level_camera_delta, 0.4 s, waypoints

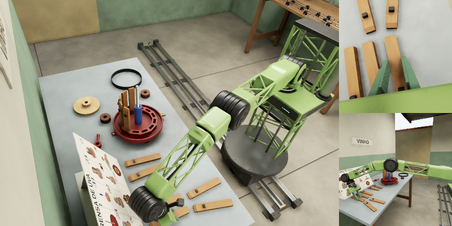R 87 1010 444, 46 86 23, 45 0 -89, 29. Base. Camera 1819, 5 70 71, 100 -7 0

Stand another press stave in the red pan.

R500496500500500500486 B500500500
